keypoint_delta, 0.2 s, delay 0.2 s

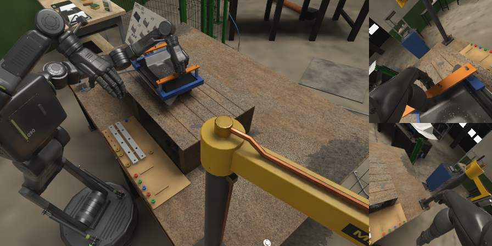R -270 452 595, -1 100 0, 94 1 -33, 96, tips 15 -12 123, 21 106 124, 4 106 125, -13 107 122, -28 104 102. L -69 706 1027, 1 100 -1, -52 2 85, 23, tips 15 -27 124, 22 -64 125, 6 -64 125, -10 -43 56, -22 -42 51. Base. Camera 1090, -4 73 69, 100 5 0

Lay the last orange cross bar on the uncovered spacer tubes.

R500500500 L501500499508499487492499512t502477493i499513496m499510496r500500499l500500500 B500500500
